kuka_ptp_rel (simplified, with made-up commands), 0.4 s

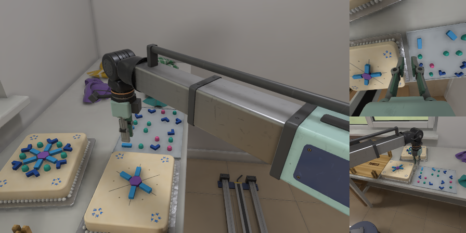R joints -15 88 149 149 0 -89 -34, 780 198 90, -1 0 -100, 76 -65 0, 17. Torso joints 698. Base. Camera 208 379 538, 72 -44 -54, -51 -86 3

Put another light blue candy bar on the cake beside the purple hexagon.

PTP_REL {A1 0.78, A2 -2.44, A3 11.9, A4 12.0, A5 0.24, A6 2.90, A7 -5.07}
